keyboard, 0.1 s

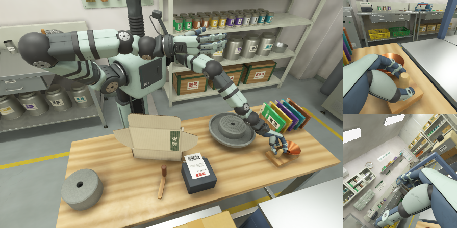R 121 169 524, 88 -17 44, 44 -6 -90, 81, tips 13 -10 103, 18 89 104, 3 90 105, -11 90 102. L 512 679 469, 19 65 -73, -97 0 -25, 32, tips 12 -17 105, 20 -62 105, 5 -62 105, -8 -34 55. Base. Camera 747, 0 68 73, 100 0 0

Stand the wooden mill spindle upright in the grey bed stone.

L> a1 w1
